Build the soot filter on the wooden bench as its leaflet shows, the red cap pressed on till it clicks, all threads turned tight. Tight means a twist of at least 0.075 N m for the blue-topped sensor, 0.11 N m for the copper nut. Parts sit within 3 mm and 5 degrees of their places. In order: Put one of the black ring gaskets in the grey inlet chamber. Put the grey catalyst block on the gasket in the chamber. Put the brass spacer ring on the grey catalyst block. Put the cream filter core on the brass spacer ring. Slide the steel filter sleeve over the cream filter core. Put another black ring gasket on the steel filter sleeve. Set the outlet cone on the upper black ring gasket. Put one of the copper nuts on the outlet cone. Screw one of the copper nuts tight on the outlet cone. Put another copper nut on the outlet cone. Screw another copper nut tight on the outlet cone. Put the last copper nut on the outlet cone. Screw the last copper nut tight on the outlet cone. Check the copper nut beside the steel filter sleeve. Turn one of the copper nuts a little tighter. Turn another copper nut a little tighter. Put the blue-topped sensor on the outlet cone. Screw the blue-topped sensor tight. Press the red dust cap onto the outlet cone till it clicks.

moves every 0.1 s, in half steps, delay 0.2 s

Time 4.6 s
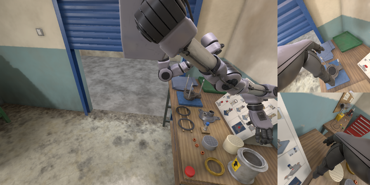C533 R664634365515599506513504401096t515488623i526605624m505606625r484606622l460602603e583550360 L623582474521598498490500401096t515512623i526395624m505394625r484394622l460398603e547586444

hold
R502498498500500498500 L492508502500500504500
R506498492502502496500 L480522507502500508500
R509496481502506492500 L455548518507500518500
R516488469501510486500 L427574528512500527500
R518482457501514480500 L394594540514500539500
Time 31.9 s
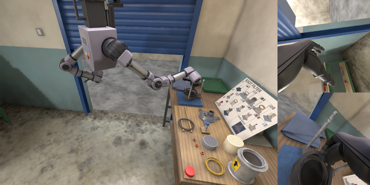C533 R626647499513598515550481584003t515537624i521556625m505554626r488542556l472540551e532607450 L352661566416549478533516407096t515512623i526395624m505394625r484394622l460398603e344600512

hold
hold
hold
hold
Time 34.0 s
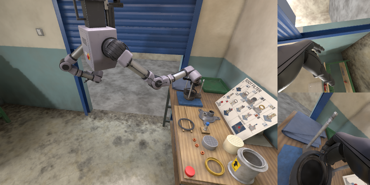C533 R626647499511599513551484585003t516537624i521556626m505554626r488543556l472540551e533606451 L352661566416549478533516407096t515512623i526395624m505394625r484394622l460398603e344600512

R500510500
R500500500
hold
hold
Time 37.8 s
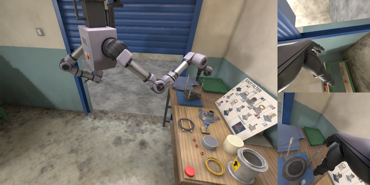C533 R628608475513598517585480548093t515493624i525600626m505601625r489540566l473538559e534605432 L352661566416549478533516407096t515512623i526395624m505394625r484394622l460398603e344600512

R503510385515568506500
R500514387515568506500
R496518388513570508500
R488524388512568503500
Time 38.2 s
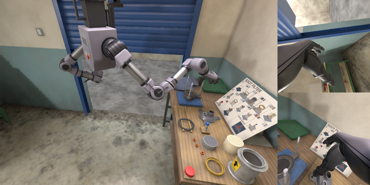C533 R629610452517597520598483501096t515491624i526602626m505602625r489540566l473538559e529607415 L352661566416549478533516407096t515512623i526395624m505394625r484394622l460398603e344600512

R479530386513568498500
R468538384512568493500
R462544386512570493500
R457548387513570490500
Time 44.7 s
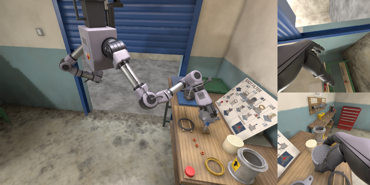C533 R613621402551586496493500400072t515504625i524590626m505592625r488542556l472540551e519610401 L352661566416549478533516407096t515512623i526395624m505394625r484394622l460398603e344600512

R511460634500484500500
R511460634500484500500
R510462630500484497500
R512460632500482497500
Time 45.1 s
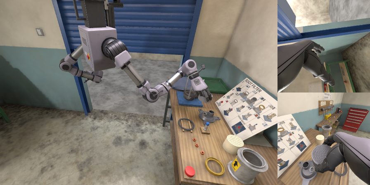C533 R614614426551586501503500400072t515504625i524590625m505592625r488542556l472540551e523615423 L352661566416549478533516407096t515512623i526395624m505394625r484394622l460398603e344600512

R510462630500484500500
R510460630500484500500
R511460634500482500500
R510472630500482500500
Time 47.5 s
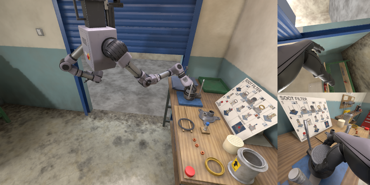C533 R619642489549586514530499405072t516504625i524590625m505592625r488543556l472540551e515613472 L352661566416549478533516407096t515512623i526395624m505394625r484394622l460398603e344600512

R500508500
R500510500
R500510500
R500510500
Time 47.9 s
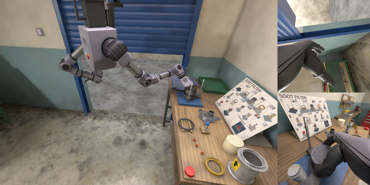C533 R619644489549586514529499404072t516504625i524590625m505591625r488543556l472540551e515613472 L352661566416549478533516407096t515512623i526395624m505394625r484394622l460398603e344600512

R502510499
R500510500
R500508500t501522498m500489499
hold
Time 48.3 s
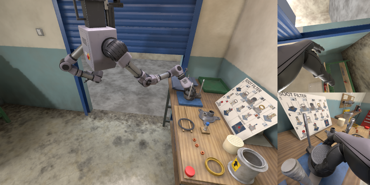C533 R619646489549586514529499404072t516504625i524590625m505591625r488543556l472540551e515613472 L352661566416549478533516407096t515512623i526395624m505394625r484394622l460398603e344600512

R500498500
R500498500
hold
hold
hold
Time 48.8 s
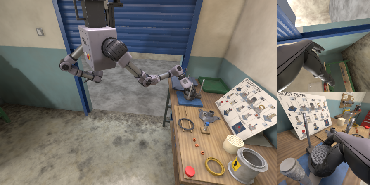C533 R620646489549586514529499404072t516503624i524590625m505591625r488543556l472540551e515613472 L352661566416549478533516407096t515512623i526395624m505394625r484394622l460398603e344600512

hold
Rt500511500i500495500m500495500
Rt501500500i500499500m500499500
R500500500t500499500i500501500m500501500
hold
Rt500501500i500501500m500501500
Rt500500501i500502500m500501500
Rt500496500i500505500m500505500
Rt500492500i501507500m500507500r500498504l500499504
Rt500494500i500504500m500505500r500497506l501498505
Rt500498500m500501500r500497507l501498506
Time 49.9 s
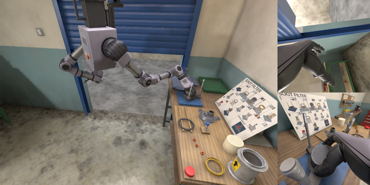C533 R620646489549586514529499404079t515500624i525594625m505594625r488543556l472540551e515613472 L352661566416549478533516407096t515512623i526395624m505394625r484394622l460398603e344600512

Rr500499506l500499504
Rl500500503
hold
Rr500500501
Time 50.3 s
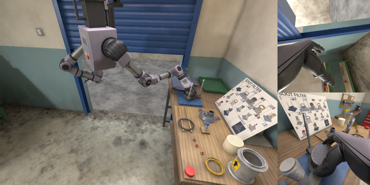C533 R620646489549586514529499404088t515495624i525598625m505598625r489540565l473538558e515613472 L352661566416549478533516407096t515512623i526395624m505394625r484394622l460398603e344600512

hold
R500482500
R500452500
R501424502
R503406500
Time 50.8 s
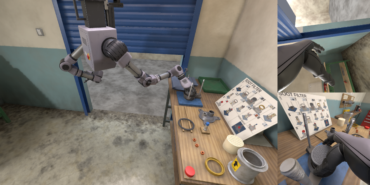C533 R619643489549586514529499404088t516495624i525598625m505598625r489540566l473538559e516613472 L352661566416549478533516407096t515512623i526395624m505394625r484394622l460398603e344600512

R502396496
R501396492
R501402472500500503500
R504416442498502507500
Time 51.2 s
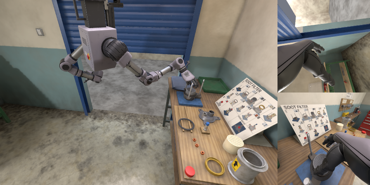C533 R620624488549586514529499404088t516495624i525598625m505598625r489540566l473538559e519609475 L352661566416549478533516407096t515512623i526395624m505394625r484394622l460398603e344600512

R507442410496502508500
R508472384496504511500
R507500370494504512500
R506510368494504512500
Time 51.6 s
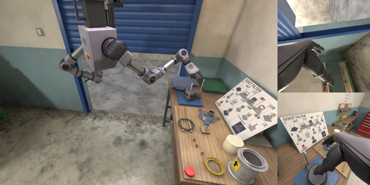C533 R621609475545588512529499404088t516495624i525598625m505598625r489540566l473538559e526608466 L352661566416549478533516407096t515512623i526395624m505394625r484394622l460398603e344600512

R506512365494504512500
R508512364495506514500
R508512364495506514500
R504514366494504512500
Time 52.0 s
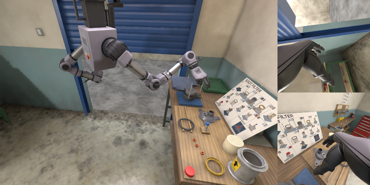C533 R621610451539592508526498404088t516495624i525598625m505598625r489540566l473538559e529609450 L352661566416549478533516407096t515512623i526395624m505394625r484394622l460398603e344600512

R500518367494504512500
R496522368494504512500
R490526370497506512500
R481532372497506512500
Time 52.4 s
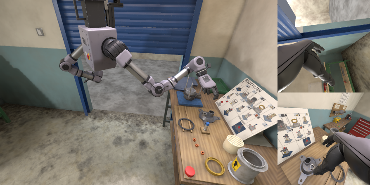C533 R622614420529596503523496403088t516495624i525598625m505598625r489540566l473538559e531607421 L352661566416549478533516407096t515512623i526395624m505394625r484394622l460398603e344600512

R472540373500504513500
R467546380500504513500
R462548381500504513500
R461550382500504513500
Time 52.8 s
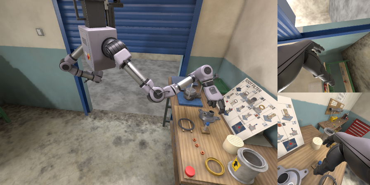C533 R618622393520598501520497402088t516495624i525598625m505598625r489540566l473538559e525601396 L352661566416549478533516407096t515512623i526395624m505394625r484394622l460398603e344600512

R460548385501504512500
R459550383501504512500
R458550381500504513500
R460550385500504513500
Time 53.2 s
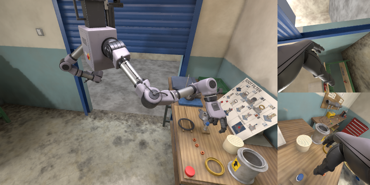C533 R611631372513599501518498402088t516495624i525598625m505598625r489540566l473538559e518591380 L352661566416549478534516407096t515512623i526395624m505394625r484394622l460398603e344600512

R462550383498504511500
R462548386500504510500
R467550407499504508500
R482552446499502506500
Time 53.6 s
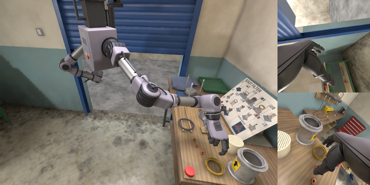C533 R601643345503600500515500401088t516495624i525598625m505598625r489540566l473538559e513578369 L352661566416549478533516407096t515512623i526395624m505394625r484394622l460398603e344600512

R492546483
hold
R501506502
hold
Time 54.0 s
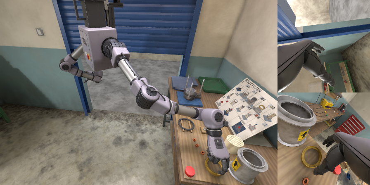C533 R597652335500600501513501401088t516495624i525598625m505598625r489540566l473538559e514586373 L352661566416549478533516407096t515512623i526395624m505394625r484394622l460398603e344600512

hold
hold
R512516499t499499500i500502500m500501500
R523532498499502498500t500495500i500505500m500505500
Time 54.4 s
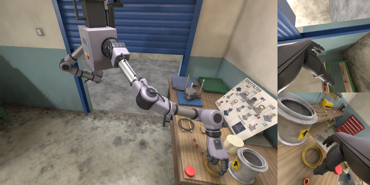C533 R597652335500600500513500401088t516495624i525598625m505598625r489540566l473538559e513587373 L352661566416549478533516407096t515512623i526395624m505394625r484394622l460398603e344600512

R526542505t500494499i501506499m500506500
R522540506m500505500
R512536503
R504530502
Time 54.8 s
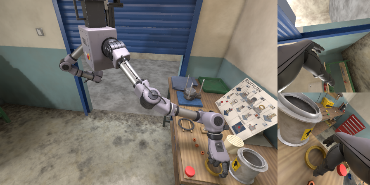C533 R602659335500600500513500401096t515490624i526603625m505603625r489540566l473538559e521595386 L352661566416549478533516407096t515512623i526395624m505394625r484394622l460398603e344600512

R501520502
hold
hold
hold
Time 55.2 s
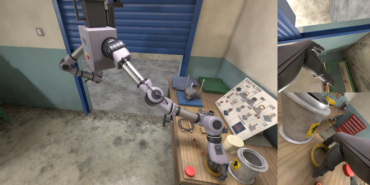C533 R602664335500600500513500401096t515489623i525600626m505605625r489540566l473538559e524597391 L352661566416549478533516407096t515512623i526395624m505394625r484394622l460398603e344600512

Rt500506501i500502499m500498500
Rt500509501i500499499m500495500
Rm500495500
Rt500506500i501505498m500495500
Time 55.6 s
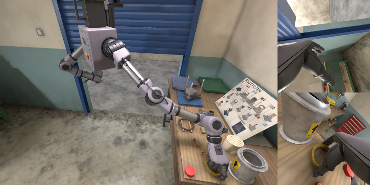C533 R603664335500600500513500401091t515494624i525598627m505603625r489540566l473538559e525597391 L352661566416549478533516407096t515512623i526395624m505394625r484394622l460398603e344600512

Rt499500500m500495500
Rm500495500
Rt500499500m500495500
Rt500506501i500503499m500498500
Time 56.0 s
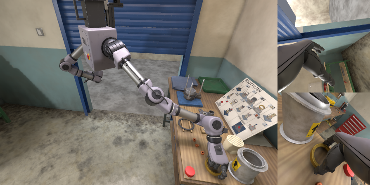C533 R603664335500600500513500401087t515496624i525599626m505596625r489540566l473538559e525597391 L352661566416549478533516407096t515512623i526395624m505394625r484394622l460398603e344600512

Rt501514501i500499500m500496500r500500498l500500498
Rt501521501i500496501m500493500r500500497
Ri500496501m500491500l500500497
Rt500519501i500496501m500489500r500500497
Rr500500497l500500498
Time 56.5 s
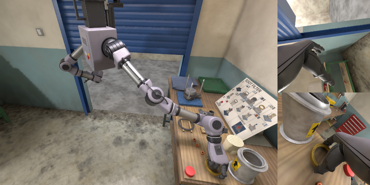C533 R603664335500600500513500401083t515499624i525598627m505596625r489540564l473538557e525597391 L352661566416549478533516407096t515512623i526395624m505394625r484394622l460398603e344600512

Rl500500498
Rr500500497l500500498
R500494500
R500468500r500501497l500501498
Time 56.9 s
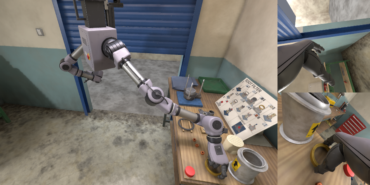C533 R603664335500600500513500401082t515499625i525597627m505596625r489540560l473538555e525597391 L352661566416549478533516407096t515512623i526395624m505394625r484394622l460398603e344600512

R500438500
R507412510500498500500
R513406530501496502500i500496501r500501499l500501498
R523420570501492502500
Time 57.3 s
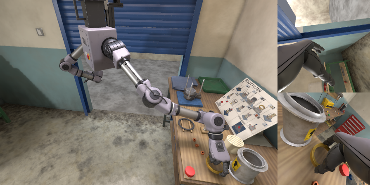C533 R603654336501600499513499401082t514500625i525598627m505597625r488541557l473539552e520593383 L352661566416549478533516407096t515512623i526395624m505394625r484394622l460398603e344600512

R533440603501488502500
R539456621501484502500t501517501r500501499l500501500
R541460624503484500500
R540460623502486499500
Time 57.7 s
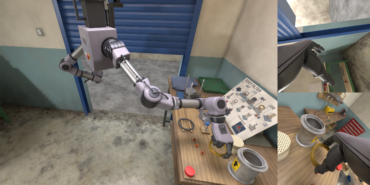C533 R609640354500600499521499402082t514500625i525598627m505597625r488542556l472540551e520591381 L352661566416549478533516407096t515512623i526395624m505394625r484394622l460398603e344600512

R540458623500486500500
R541460624500486500500
R540460623500486500500
R537462622500484500500
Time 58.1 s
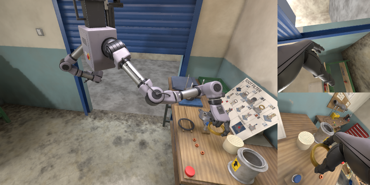C533 R617632379500600500530499405082t514500625i525598627m505597625r488543556l472540551e527599397 L352661566416549478533516407096t515512623i526395624m505394625r484394622l460398603e344600512

R534460625501484502500
R528462624501486502500
R522460626500486500500
R512462626500486500500
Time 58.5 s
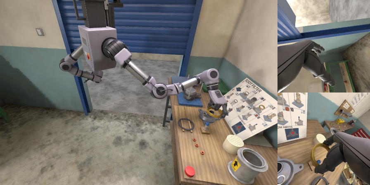C533 R623625402500600500539500408082t514500625i525598627m505597625r488543556l472540551e533601413 L352661566416549478533516407096t515512623i526395624m505394625r484394622l460398603e344600512

R504462628500486500500
R498462630500486500500
R494464625500486500500
R494462628500486500500
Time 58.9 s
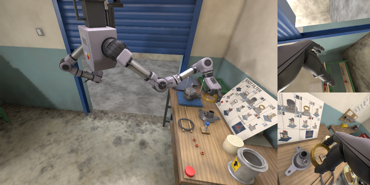C533 R625617428500600500548500412082t514500625i525598627m505597625r488543556l472540551e538601434 L352661566416549478533516407096t515512623i526395624m505394625r484394622l460398603e344600512

R492462626501486502500
R491462627501486502500
R491462627502486499500
R492468626502484499500
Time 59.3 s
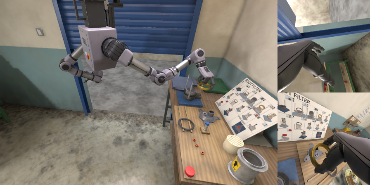C533 R622609458500600500558500418082t514500625i525598627m505597625r488543556l472540551e538597458 L352661566416549478533516407096t515512623i526395624m505394625r484394622l460398603e344600512

R493476623500484500500
R492508609500488500500
R494546585500492500500
R496578551
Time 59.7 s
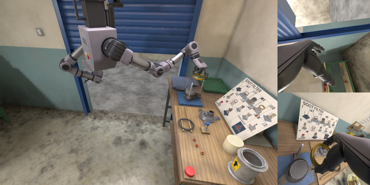C533 R621605482500600500566499425082t514500625i525598627m505597625r488543556l472540551e535591475 L352661566416549478533516407096t515512623i526395624m505394625r484394622l460398603e344600512

R498590521
R501598504
R500598500
R500584497
